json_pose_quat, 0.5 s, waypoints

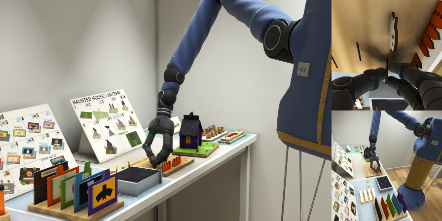R 400 -625 39, 36 35 -87, -62 78 6, 0, tips 0 -11 176, 15 10 178, -15 9 178. Base. Camera 1143 1126 551, -41 -90 -17, -91 41 0
{"arm": {"position": [0.400, -0.625, 0.039], "rotation": [0.234, -0.311, 0.914, 0.111], "gripper": 0.000, "thumb": [0.000, -0.011, 0.176], "index": [0.015, 0.010, 0.178], "middle": [-0.015, 0.009, 0.178]}, "base": [0.000, 0.000, 0.000]}

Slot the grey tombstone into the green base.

{"arm": {"position": [0.356, -0.634, 0.104], "rotation": [0.219, -0.319, 0.919, 0.078], "thumb": [0.000, 0.001, 0.171], "index": [0.015, 0.003, 0.174], "middle": [-0.015, 0.000, 0.174]}}
